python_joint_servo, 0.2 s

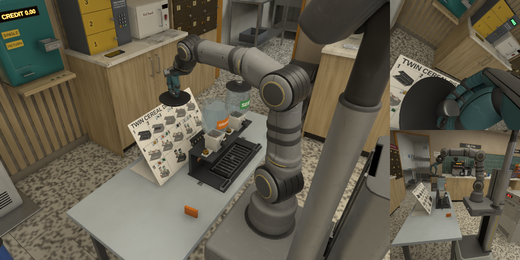R joints 27 0 15 94 -11 51 19, 498 -106 438, 0 0 -100, 89 -45 0, 20, tips 13 22 104, 18 55 106, 4 54 105. Torso joints 568. Base. Camera -72 559 887, 48 -66 -57, -81 -58 -1
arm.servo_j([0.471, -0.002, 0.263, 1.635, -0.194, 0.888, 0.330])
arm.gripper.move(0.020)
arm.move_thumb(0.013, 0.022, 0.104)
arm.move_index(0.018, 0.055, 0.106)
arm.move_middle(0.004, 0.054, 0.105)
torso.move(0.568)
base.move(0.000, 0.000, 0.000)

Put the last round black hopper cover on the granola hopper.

arm.servo_j([0.547, -0.050, 0.170, 1.713, -0.112, 0.846, 0.190])
arm.gripper.move(0.005)
arm.move_thumb(0.016, 0.043, 0.097)
arm.move_index(0.017, 0.041, 0.101)
arm.move_middle(0.004, 0.049, 0.103)
